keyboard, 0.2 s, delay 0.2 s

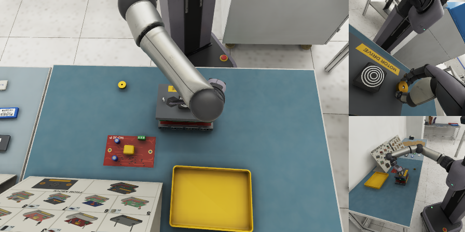R 71 651 304, 0 100 0, 37 0 93, 20, tips 13 23 104, 20 55 105, 5 54 105, -8 36 47. Base. Camera 775, -4 93 36, 100 5 0

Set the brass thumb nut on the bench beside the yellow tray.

> r2 w1 x15
